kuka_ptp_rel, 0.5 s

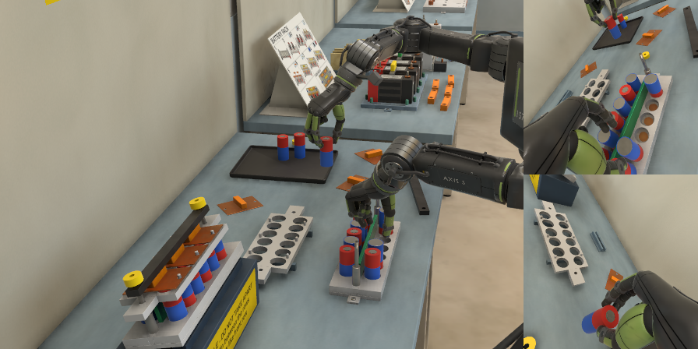R joints 93 65 -89 116 66 -66 46, 496 -253 165, 0 -1 -100, 99 17 0, 24, tips 15 26 124, 24 65 126, 6 65 126, -10 42 56, -22 42 51. L joints 84 47 -86 96 105 -56 -23, 491 121 119, -8 -4 -100, -38 92 -1, 44, tips 15 -17 124, 24 -76 125, 7 -77 125, -10 -41 63, -22 -40 56. Torso joints 429. Base. Camera 922 1377 822, -15 -90 -40, -98 18 -4

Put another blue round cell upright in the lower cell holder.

R: PTP_REL {A1 2.50, A2 -21.59, A3 -0.96, A4 1.40, A5 -5.31, A6 -11.10, A7 21.90}
R: GRIP(8.5)
R: SET_thumb({thumb_x -0.9, thumb_y -2.6, thumb_z 1.6})
R: SET_index({index_x 0.0, index_y 1.2, index_z 0.1})
R: SET_middle({middle_x 0.2, middle_y 1.0, middle_z -0.5})
L: PTP_REL {A1 1.57, A2 -0.18, A3 0.94, A4 -9.89, A5 12.95, A6 -4.75, A7 13.33}
L: GRIP(46.0)
L: SET_ring({ring_x 0.2, ring_y 0.8, ring_z 2.3})
L: SET_little({little_x 0.5, little_y 1.3, little_z 1.9})
SET_torso({t1 -5.8})
